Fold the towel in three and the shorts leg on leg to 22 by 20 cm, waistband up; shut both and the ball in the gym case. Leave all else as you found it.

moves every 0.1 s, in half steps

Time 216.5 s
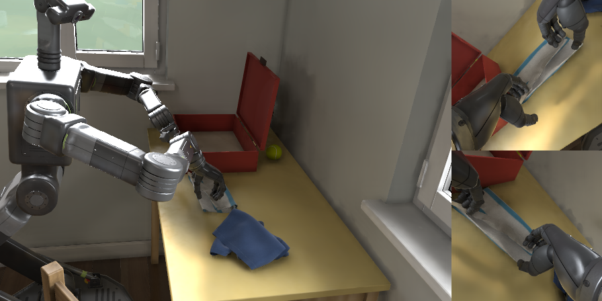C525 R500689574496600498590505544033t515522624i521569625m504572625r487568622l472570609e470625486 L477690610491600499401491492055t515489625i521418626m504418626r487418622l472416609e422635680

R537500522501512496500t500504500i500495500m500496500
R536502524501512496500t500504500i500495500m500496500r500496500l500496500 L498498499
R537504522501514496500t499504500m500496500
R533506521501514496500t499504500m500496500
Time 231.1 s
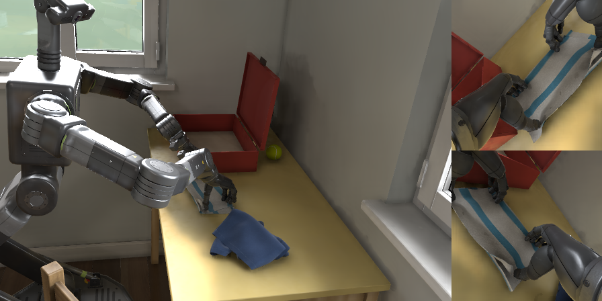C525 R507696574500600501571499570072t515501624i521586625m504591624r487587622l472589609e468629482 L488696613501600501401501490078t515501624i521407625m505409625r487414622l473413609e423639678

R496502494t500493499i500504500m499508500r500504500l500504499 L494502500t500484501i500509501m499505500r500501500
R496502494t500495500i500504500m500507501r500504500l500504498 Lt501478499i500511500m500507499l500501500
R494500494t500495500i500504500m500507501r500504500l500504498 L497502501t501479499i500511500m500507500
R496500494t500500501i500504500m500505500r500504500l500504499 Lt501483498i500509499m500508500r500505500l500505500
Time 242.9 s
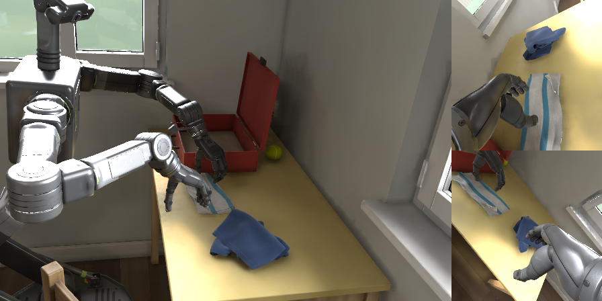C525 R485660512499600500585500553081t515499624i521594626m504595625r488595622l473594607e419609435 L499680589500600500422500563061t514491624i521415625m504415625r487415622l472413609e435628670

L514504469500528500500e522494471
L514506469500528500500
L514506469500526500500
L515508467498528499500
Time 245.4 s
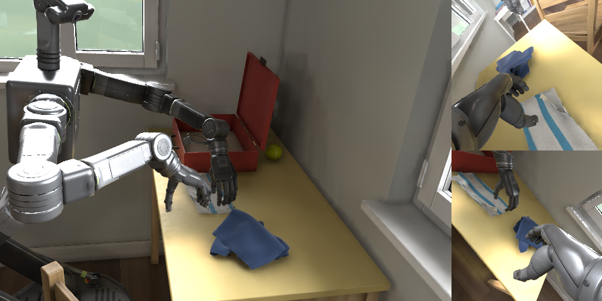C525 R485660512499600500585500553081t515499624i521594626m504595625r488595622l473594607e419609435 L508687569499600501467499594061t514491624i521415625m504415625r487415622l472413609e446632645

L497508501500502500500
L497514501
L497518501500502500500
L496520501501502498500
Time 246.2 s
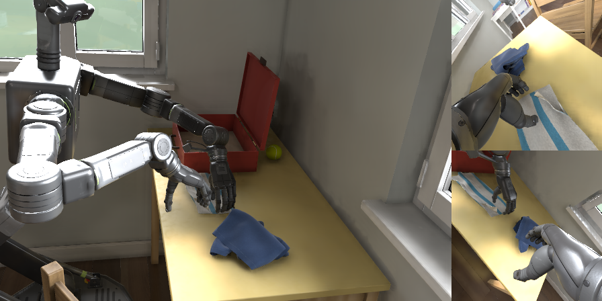C525 R485660512499600500585500553081t515499624i521594626m504595625r488595622l473594607e419609435 L507694569500600501469499595061t514491624i521415625m504415625r487415622l472413609e445636644

L497500501
hold
hold
hold
L499500502
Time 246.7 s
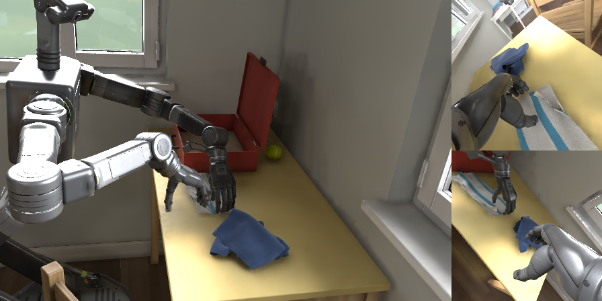C525 R485660512499600500585500553081t515499624i521594626m504595625r488595622l473594607e419609435 L507694569500600501469499595061t514491624i521415625m504415625r487415622l472413609e445636644

L499502502
L497504501
L497504501
L497504501
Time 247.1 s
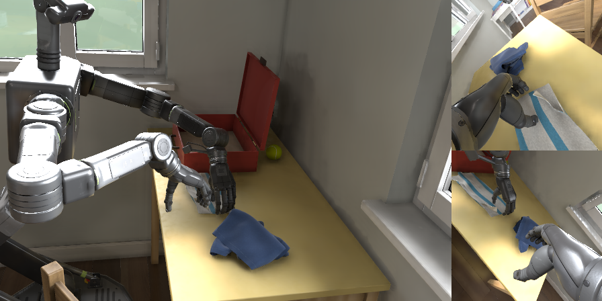C525 R485660512499600500585500553081t515499624i521594626m504595625r488595622l473594607e419609435 L507695569500600501469499595061t514491624i521415625m504415625r487415622l472413609e445637643

hold
L497502501
L497502501
L497504501
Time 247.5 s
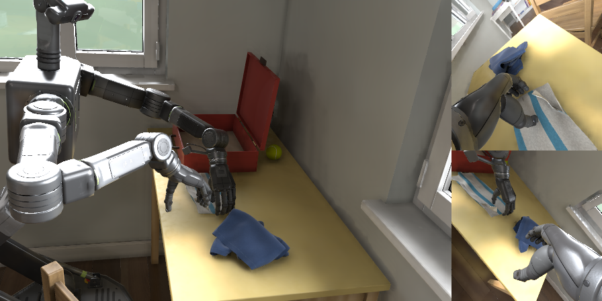C525 R485660512499600500585500553081t515499624i521594626m504595625r488595622l473594607e419609435 L507696569500600501469499595061t514491624i521415625m504415625r487415622l472413609e445637643

L499502502
L499504502t501500500
hold
hold
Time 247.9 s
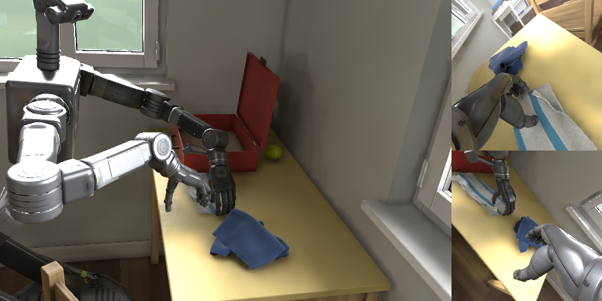C525 R485660512499600500585500553081t515499624i521594626m504595625r488595622l473594607e419609435 L507696569500600501469499595062t515492624i521415625m504415625r487415622l472413609e445637643

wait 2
Lt500499500i500501500r500505500l500505500
Lt500494500i500504500m500501500r500506500l500506500
L497502501t501488499i500507500m500503500
Lt501481499i500509500m500505500r500503500l500502500
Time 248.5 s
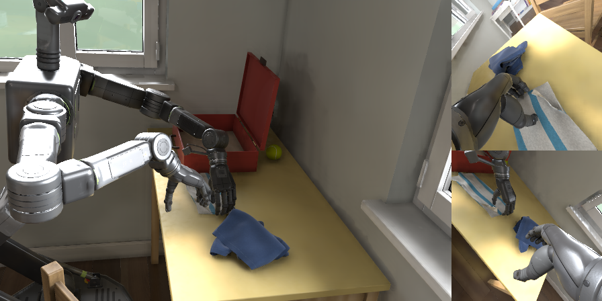C525 R485660512499600500585500553081t515499624i521594626m504595625r488595622l473594607e419609435 L507696569500600501469499595052t515486624i521420625m504417625r487420622l472419610e445637643

Lt501482498i500509499m500507499r500503500l500503500
Li500507499m500507499r500506500l500505500
Lt501492499i500506500m500507500r500507500l500507500
Lt500498500i500503500r500507500l500506500
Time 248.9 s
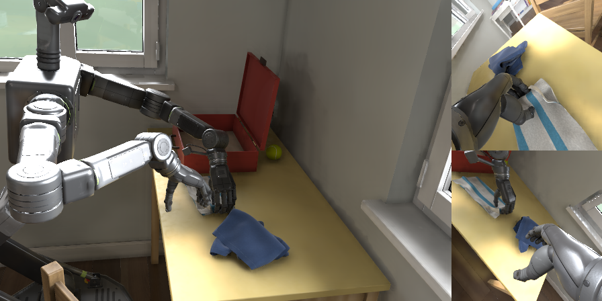C525 R485660512499600500585500553081t515499624i521594626m504595625r488595622l473594607e419609435 L507697569500600501469499595029t516472623i521429625m504425625r487427622l472425610e445637643

Lt501493499i500506500m500505500r500505500l500505500
Lt500495500m500504500r500505500l500505500
L497502501t501491498i500506499m500505499r500504500
Lt501491498i500506499m500505499r500504500l501504500
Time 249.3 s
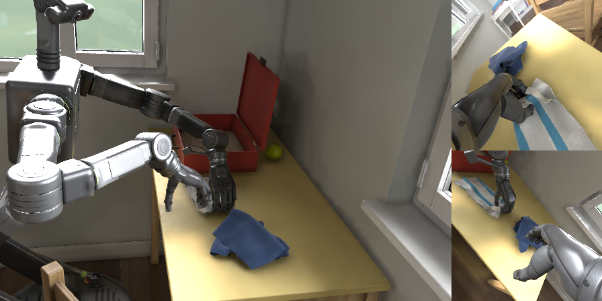C525 R485660512499600500585500553081t515499624i521594626m504595625r488595622l473594607e419609435 L507697569500600501469499595017t516466622i521436624m504431624r487433622l472431610e445638643

Lt500495499i500504500m500504500r500504500l501504500
L497502503t500501501i500501501r500504500l500504500
Lt499504502r500504500l500504500
Lt499504502r500503500
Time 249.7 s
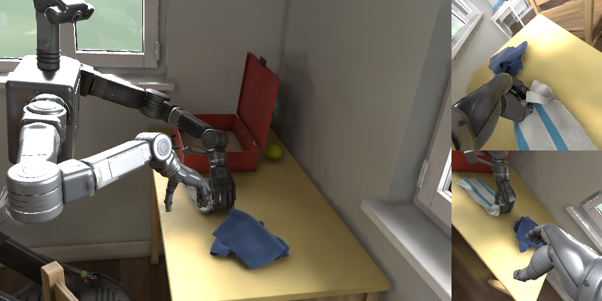C525 R485660512499600500585500553081t515499624i521594626m504595625r488595622l473594607e419609435 L507697569500600501469499595012t516464622i521438625m504434624r487437622l472435610e445638643

Lt500500501i500501500m500502500r500503500l500503500
Lt500501500
Lt500497499i500503499m500503500r500502500
Lt501491497i500507498m500504499l500501500
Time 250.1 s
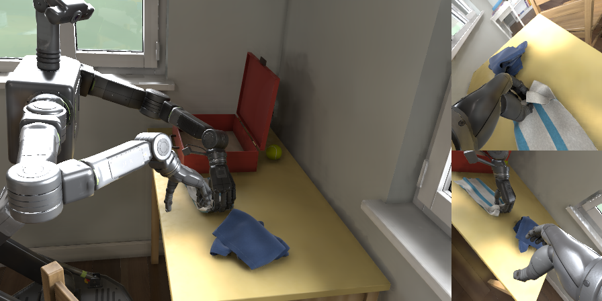C525 R485660512499600500585500553081t515499624i521594626m504595625r488595622l473594607e419609435 L507697569500600501469499595009t516463622i521439624m504437624r487441622l472438610e445638643

Lt501491497m500504499
Lt501492498r500501500l500501500
Li499505499m500503500r500501500l500502500
Lr500501500
L499504504t500493498i499506499r500502500
Li500507498m500503499l500502500
Lt501492497m500504499r500502500
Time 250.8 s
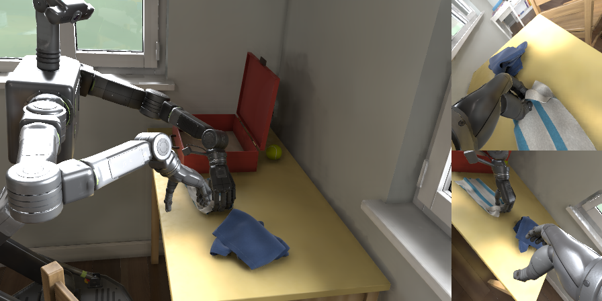C525 R485659512499600500585500553081t515499624i521594626m504595625r488595622l473594607e419609435 L507697569500600501469499595003t516459622i521441625m504440625r487443622l472441610e445638643

L499504504i500507498
hold
Lr500501500l500501500
Lt501491497i499508498
Lm500503499
L499502504r500501500
L499502504m500504499l501501500
Lt501490497i500508497r500502500
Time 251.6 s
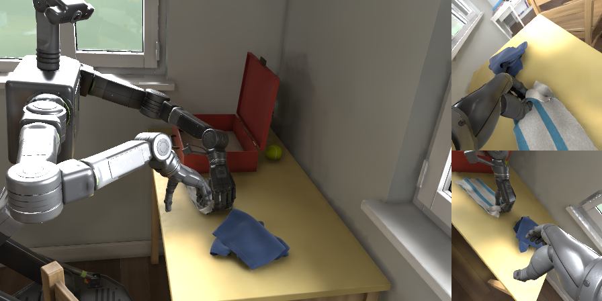C525 R485660512499600500585500553081t515499624i521594626m504595625r488595622l473594607e419609435 L507696569500600501469499595002t516459622i520442625m504441625r487445622l472443610e445638643

L499500504
L499498504i500509497
L498494506t501490496l500501500
L496486507m500504498
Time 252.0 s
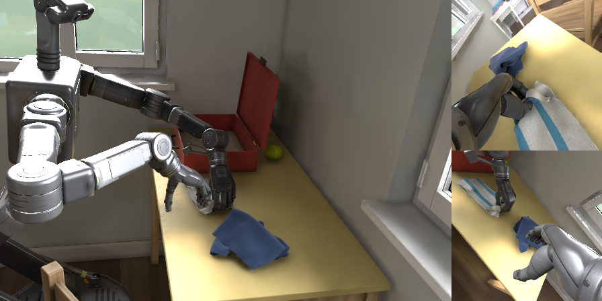C525 R485660512499600500585500553081t515499624i521594626m504595625r488595622l473594607e419609435 L507696569500600501469499595002t516458622i521441625m504442625r487446622l473444610e445637643

L496474507t501490496
L496462507
L496456507
L496450511
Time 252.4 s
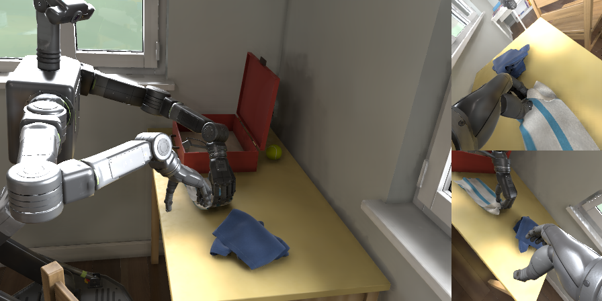C525 R485659512499600500585500553081t515499624i521594626m504595625r488595622l473594607e419609435 L507690570500600501469499595001t516458622i521442625m504442624r487446622l473445610e445635646

L495444515
L495440517
L492440518
L491438522497498501500e500466527
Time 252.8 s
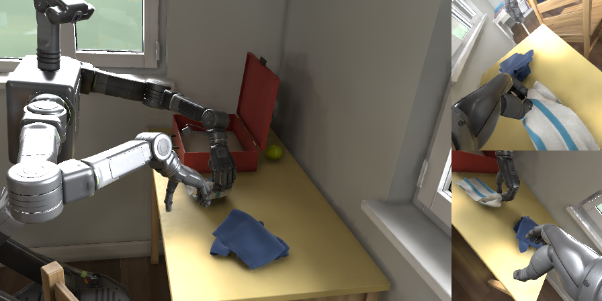C525 R485660512499600500585500553081t515499624i521594626m504595625r488595622l473594607e419609435 L506679573500600501469499595001t516458622i521442625m504442624r487446622l473445610e445630650

L490436524
L491438529500496500500
L489440528500496500500
L490438530500494500500
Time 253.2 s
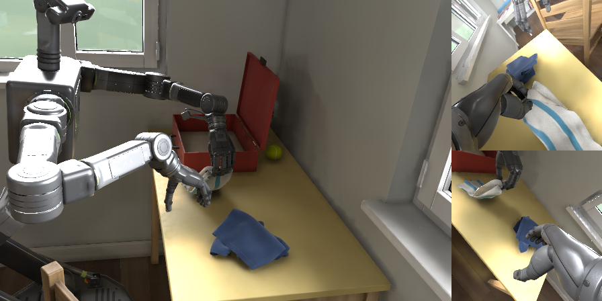C525 R485660512499600500585500553081t515499624i521594626m504595625r488595622l473594607e419609435 L505667578500600500467500594001t516458622i521442625m504442624r487446622l473445610e444623656

L488440530500494500500
L490440532500494500500
L490442532500494500500
L489442534500494500500
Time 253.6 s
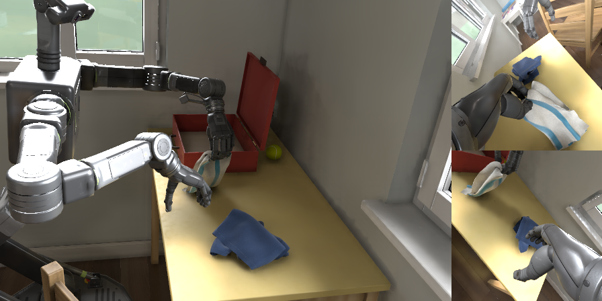C525 R485660512499600500585500553081t515499624i521594626m504595625r488595622l473594607e419609435 L503656585500600500463500593001t516458622i521442625m504442624r487446622l473445610e442618662

L487444534500494500500e488468525
L488444536499492502500e488466525
L487444536499492502500
L488446536500490500500
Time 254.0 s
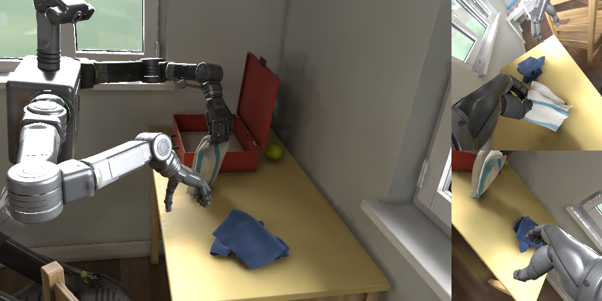C525 R485660512499600500585500553081t515499624i521594626m504595625r488595622l473594607e419610435 L501645591500600500458500591001t516458622i521442625m504442624r487446622l473445610e439612667

L488446536500490500500
L488450536500490500500
L489452534500492500500
L488460530500492500500
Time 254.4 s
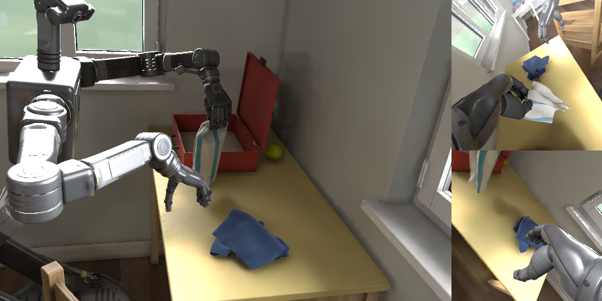C525 R485660512499600500585500553081t515499624i521594626m504595625r488595622l473594607e419610435 L499636597500600500453500588001t516458622i521442625m504442624r487446622l473445610e436608672

L489464528500492500500
L492470525500494500500
L493474521500494500500
L493482515
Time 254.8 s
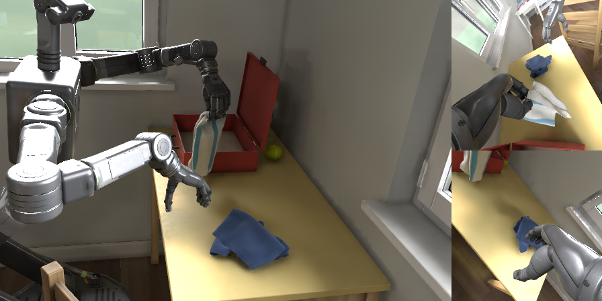C525 R485660512499600500585500553081t515499624i521594626m504595625r488595622l473594607e419610435 L498629603500600500448500586001t516458622i521442625m504442624r487446622l473445610e433605675

L495488509
hold
hold
hold
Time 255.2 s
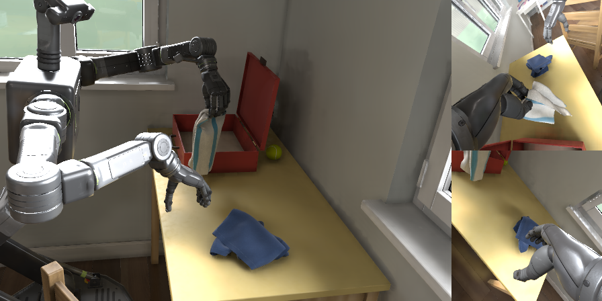C525 R485660512499600500585500553081t515499624i521594626m504595625r488595622l473594607e418610435 L497628604500600500448500585001t516458622i521442625m504442624r487446622l473445610e433604675

hold
hold
hold
hold
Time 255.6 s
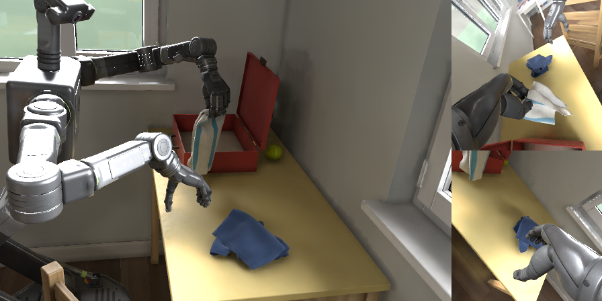C525 R485660512499600500585500553081t515499624i521594626m504595625r488595622l473594607e418610435 L497628604500600500448500585001t516458622i521442625m504442624r487446622l473445610e433604675

hold
hold
hold
hold
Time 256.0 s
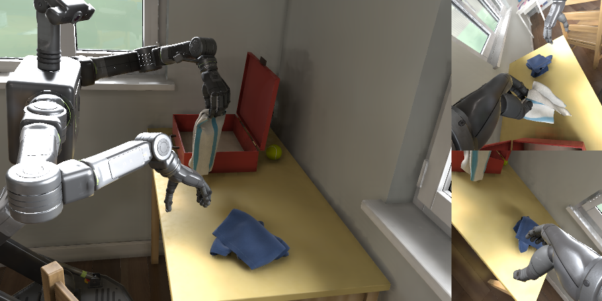C525 R485660512499600500585500553081t515499624i521594626m504595625r488595622l473594607e418610435 L497628604500600500448500585001t516458622i521442625m504442624r487446622l473445610e433604675

hold
hold
hold
hold
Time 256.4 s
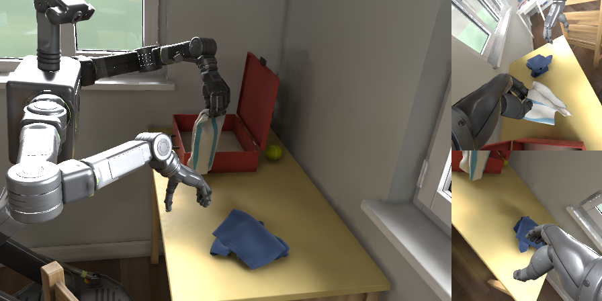C525 R485660512499600500585500553081t515499624i521594626m504595625r488595622l473594607e418610435 L497628604500600500448500585001t516458622i521442625m504442624r487446622l473445610e433604675

hold
hold
hold
L495492509500498500500
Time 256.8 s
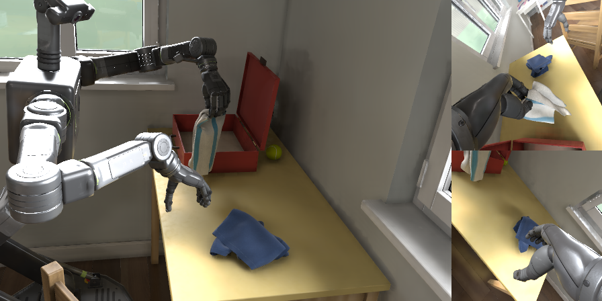C525 R485660512499600500585500553081t515499624i521594626m504595625r488595622l473594607e418610435 L497628604500600500448500585001t516458622i521442625m504442624r487446622l473445610e433604675

L495484515500496500500
L493478521500494500500
L492476525500494500500
L491472529500492500500e485482514
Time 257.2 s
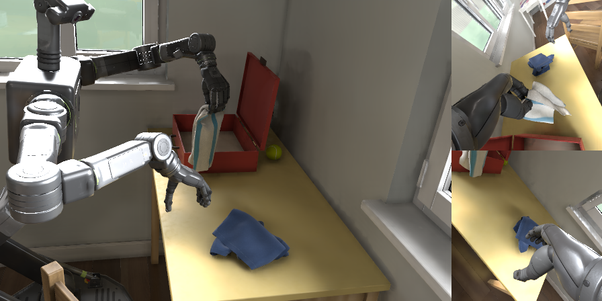C525 R485660512499600500585500553081t515499624i521594626m504595625r488595622l473594607e419610435 L497625607500600500445499584001t516458622i521442625m504442624r487446622l473445610e431603677

L492468531500492500500e482480515
L490468537500490500500
L489472541500488500500
L487476546500486500500
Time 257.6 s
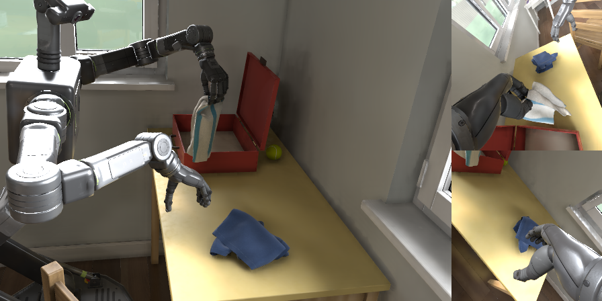C525 R485660512499600501585500553081t515499624i521594626m504595625r488595622l473594607e418610435 L495619614500600500439499579001t516458622i521442625m504442624r487446622l473445610e428600680

L486482550500486500500
L486486558500484500500
L484490562500480500500
L482492563500478500500
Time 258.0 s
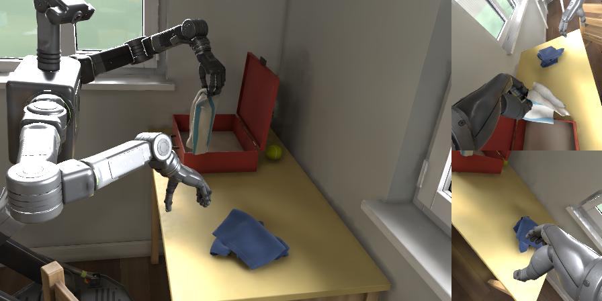C525 R485660512499600500585500553081t515499624i521594626m504595625r488595622l473594607e418610435 L493616625500600500430500572001t515458622i521442625m504442624r487446622l473445610e421599686

L481492565500478500500e454494532
L481492565500478500500
L481492565500478500500
L481496567500476500500
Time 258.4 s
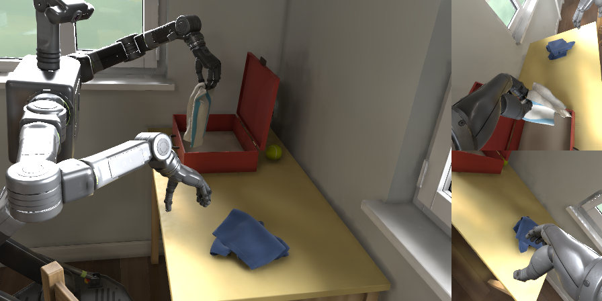C525 R485659512499600500585500553081t515499624i521594626m504595625r488595622l473594607e418609435 L490615638500600500420500560001t515458622i521442625m504442624r487446622l473445610e413599692

L483496568500476500500
L483496568500476500500
L481496567500476500500
L481498567500476500500r500501500
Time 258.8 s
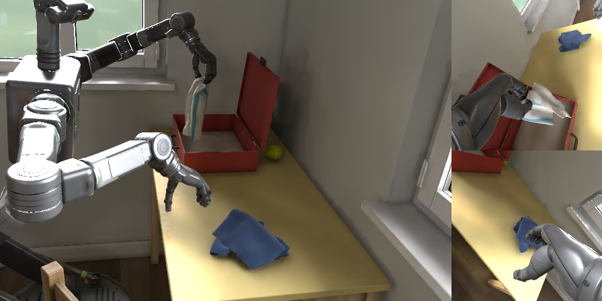C525 R485660512499600500585500553081t515499624i521594626m504595625r488595622l473594607e418609435 L487615650500600500412500548001t515458622i521442625m504442624r487446622l473445610e404600696

L481498567502476501500
L483498568502478501500
L483498568500478500500
L483500568500476500500i499509497e458500514
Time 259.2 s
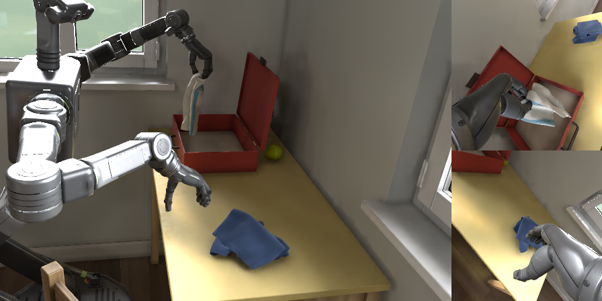C525 R485659512499600500585500553081t515499624i521594626m504595625r488595622l473594607e418609435 L483614665500600500405500531001t515458622i521442625m504442624r487447622l473445610e396601700

L480502569500476500500
L480500569500476500500t502489496
L481502567500476500500
L483504568502476501500
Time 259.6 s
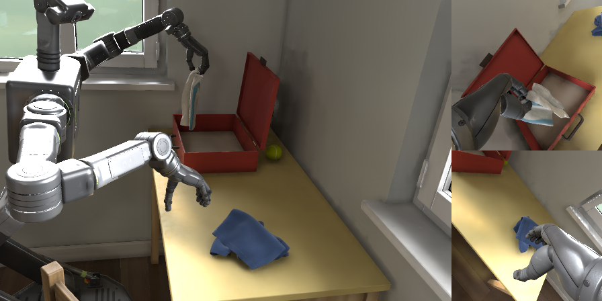C525 R485659512499600500585500553081t515499624i521594626m504595625r488595622l473594607e418610435 L480615677500600500401500517001t514459622i521442625m504442624r487447622l473445610e389602702

L483504566502478501500
L482502562500478500500
L484504558501478498500
L485506554501480498500
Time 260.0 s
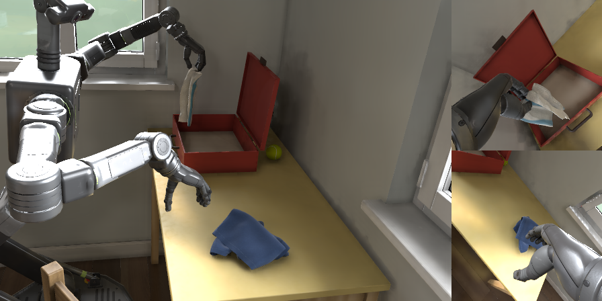C525 R485659512499600500585500553081t515499624i521594626m504595625r488595622l473594607e418610435 L476616692500600500400500499001t514459622i521443625m504442624r487447622l473445610e383603703

L487510548500482500500
L489516541500484500500
L489526534502486501500
L490532530502488501500
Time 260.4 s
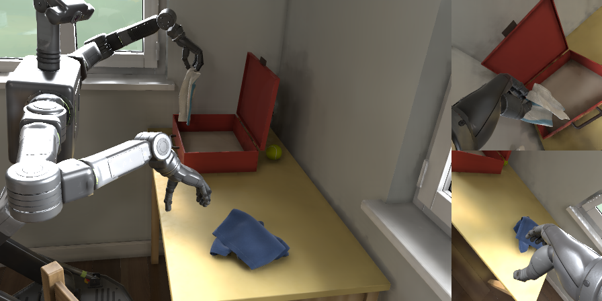C525 R485659512499600500585500553081t515499624i521594626m504595625r488595622l473594607e418610435 L474620700500600500401500488001t514459622i521443625m504442624r487447622l473445610e379604703

L491534527500490500500
L493532521500492500500
L495528517500494500500
L495524515500494500500
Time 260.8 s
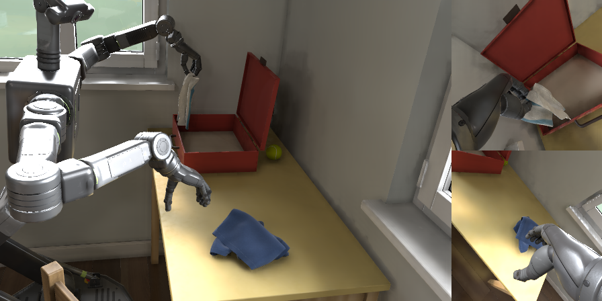C525 R485659512499600500585500553081t515499624i521594626m504595625r488595622l473594607e418610435 L472626705500600500402500482001t514459622i521443625m504442624r487447622l473445610e376606704

L496520513500494500500
L498512506
hold
hold
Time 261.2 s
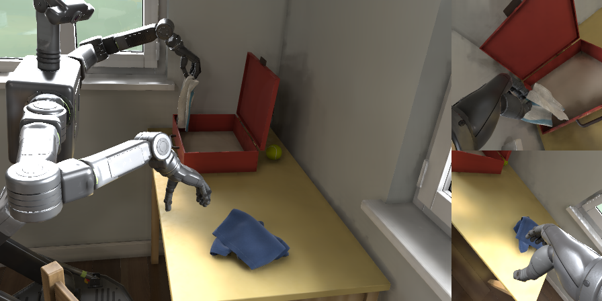C525 R485659512499600500585500553081t515499624i521594626m504595625r488595622l473594607e418610435 L472630707500600500402500479001t514459622i521443625m504442624r487447622l473445610e375607704

hold
hold
hold
L501498498
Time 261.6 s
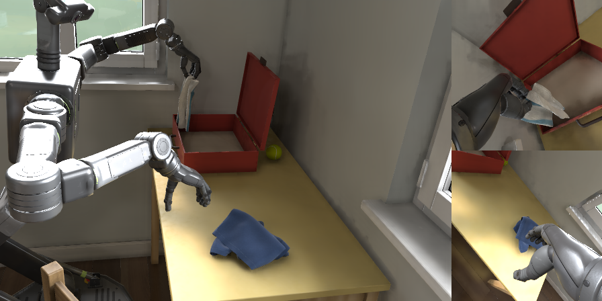C525 R485659512499600500585500553081t515499624i521594626m504595625r488595622l473594607e418610435 L472630707500600500402500479001t514459622i521443625m504442624r487447622l473445610e375607704

hold
hold
hold
hold
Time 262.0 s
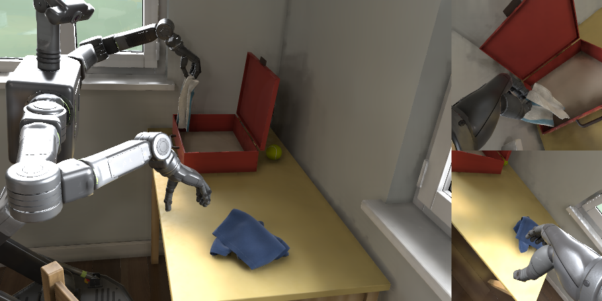C525 R485659512499600500585500553081t515499624i521594626m504595625r488595622l473594607e418610435 L472629707500600500402500479001t514459622i521443625m504442624r487447622l473445610e375607704

hold
hold
hold
hold
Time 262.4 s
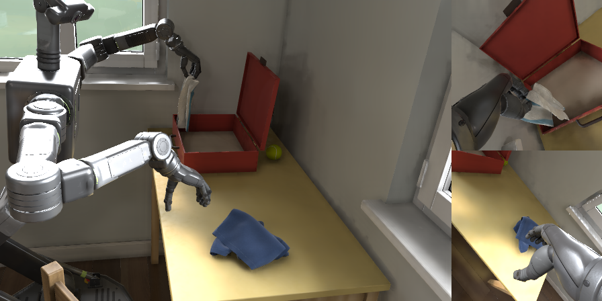C525 R485659512499600500585500553081t515499624i521594626m504595625r488595622l473594607e418610435 L472630707500600500402500479001t514459622i521443625m504442624r487447622l473445610e375607704

hold
hold
hold
hold
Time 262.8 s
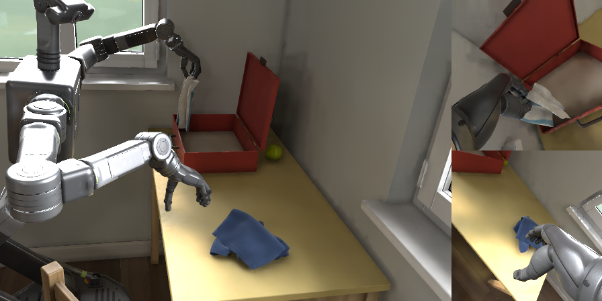C525 R485659512499600500585500553081t515499624i521594626m504595625r488595622l473594607e418610435 L472630707500600500402500479001t514459622i521443625m504442624r487447622l473445610e375607704

L501504498
L500510500
L500516500
L500520500
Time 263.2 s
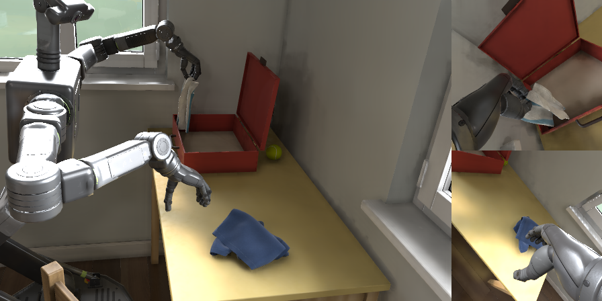C525 R485659512499600500585500553081t515499624i521594626m504595625r488595622l473594607e418610435 L472631707500600500402500479001t514459622i521443625m504442624r487447622l473445610e374607704

L502524501
L502526501
L504526501
L506528502
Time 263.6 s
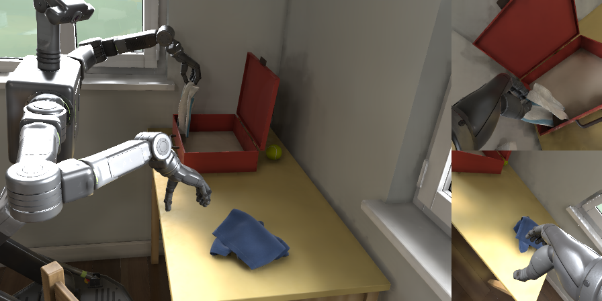C525 R485659512499600500585500553081t515499624i521594626m504595625r488595622l473594607e418610435 L473637707500600500402500479001t514459622i521443625m504442624r487447622l473445610e373608704

L511532504
L516534503501500498500e502498501
L520536504501500496500
L523534505502500494500
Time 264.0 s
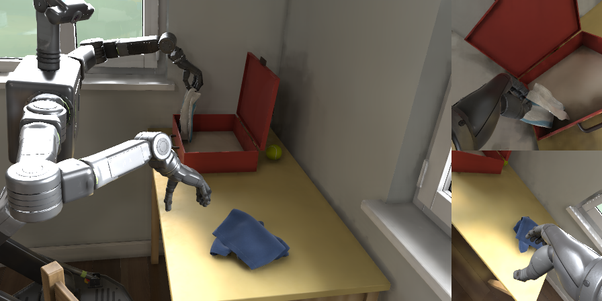C525 R485659512499600500585500553081t515499624i521594626m504595625r488595622l473594607e418609435 L476644708501600500402501479001t514459622i521443625m504442624r487447622l473445610e374608704

L525536506502500494500
L527534507502500494500
L528532505500500494500
L528532505
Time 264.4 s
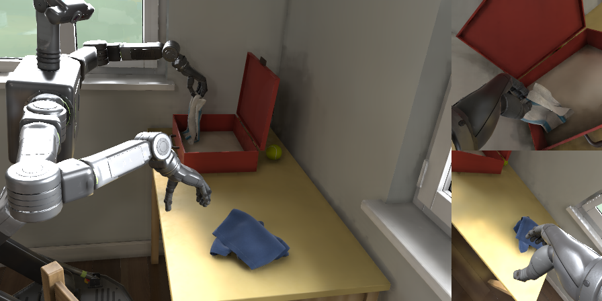C525 R485659512499600500585500553081t515499624i521594626m504595625r488595622l473594607e418609435 L481651709505600501402505479001t514459622i521443625m504442624r487447622l473445610e377610704

L527530507501500496500
L527530507501500496500
L529530507502500494500
L529530507
